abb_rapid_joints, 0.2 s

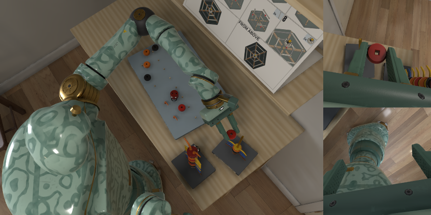R joints 117 46 -80 139 -102 116 -123, 281 -159 293, 0 0 -100, 0 -100 0, 110. L joints 111 45 -103 108 -92 45 -11, 533 73 270, 35 -64 -69, -87 -49 1, 31. Torso joints 340. Base. Camera 380 -198 1187, -6 40 -92, 99 -10 -11
T_ROB_R: MoveAbsJ [116.6,45.9,-80.3,139.4,-101.6,116.4,-123.1], vmax, fine, tool0;
T_ROB_R: g_MoveTo 110.0;
T_ROB_L: MoveAbsJ [111.4,45.2,-102.5,108.0,-92.5,44.6,-10.6], vmax, fine, tool0;
T_ROB_L: g_MoveTo 31.3;
Set_torso [340.0];
Set_base [0.0,0.0,0.0];

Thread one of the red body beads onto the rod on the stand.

T_ROB_R: MoveAbsJ [116.6,45.9,-80.3,139.3,-101.6,116.3,-123.1], vmax, fine, tool0;
T_ROB_L: MoveAbsJ [112.4,37.0,-103.2,99.1,-97.2,45.8,-1.6], vmax, fine, tool0;
T_ROB_L: g_MoveTo 21.5;
Set_base [0.0,0.1,0.0];
